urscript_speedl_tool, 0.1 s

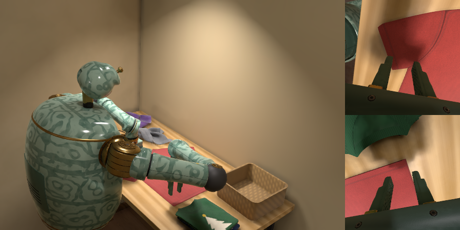R 66 969 1305, -2 100 -1, -83 -2 -55, 35. L -147 968 1500, -1 100 0, 71 1 70, 35. Base. Camera 1041, 2 42 91, 100 -6 0

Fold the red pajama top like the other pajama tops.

speedl(in_tool([-0.018, 0.002, 0.037, -0.02, -0.07, -0.30]), a=5) # right
rq_move(173) # right
speedl(in_tool([0.009, -0.038, 0.030, 0.01, 0.00, 0.21]), a=5) # left
rq_move(174) # left
set_base([0.000, 0.000, 0.00])
